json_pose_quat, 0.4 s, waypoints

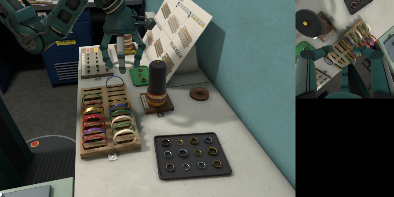R 512 -150 994, 0 -25 -97, -88 -47 12, 64, tips 0 -44 153, 29 16 151, -39 22 152. Base. Camera 536 -700 1325, 7 76 -64, 100 -8 1
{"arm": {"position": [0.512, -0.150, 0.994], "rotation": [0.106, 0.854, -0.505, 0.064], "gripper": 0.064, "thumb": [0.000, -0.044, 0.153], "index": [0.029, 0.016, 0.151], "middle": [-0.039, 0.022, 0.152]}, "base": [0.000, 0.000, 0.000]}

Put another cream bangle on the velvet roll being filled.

{"arm": {"position": [0.556, -0.153, 1.010], "rotation": [-0.084, 0.823, -0.561, -0.022], "gripper": 0.049, "thumb": [0.000, -0.036, 0.151], "middle": [-0.029, 0.016, 0.151]}}
